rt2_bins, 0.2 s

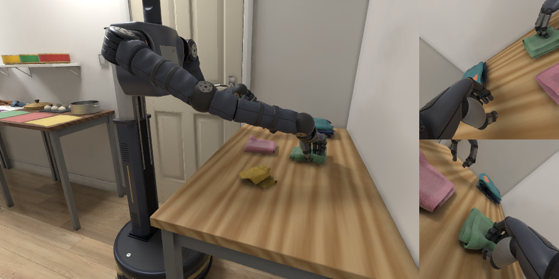R 690 9 821, 19 23 -95, 17 95 27, 20, tips 15 34 121, 21 68 124, 4 70 124, -12 68 122, -27 71 109. L 493 272 857, 20 4 -98, -96 -21 -21, 23, tips 15 -28 124, 21 -66 125, 4 -66 125, -12 -67 121, -27 -69 109. Base. Camera 649 -878 1172, -36 87 -32, 93 38 -2

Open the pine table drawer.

0 128 129 127 128 128 128 226 128 126 129 128 128 128 128 127 128 128 126 128 128 127 128 128 128 128 128 128 128 193 128 128 128 128 128 128 128 128 128 128 128 128 128 128 128 128 128 128
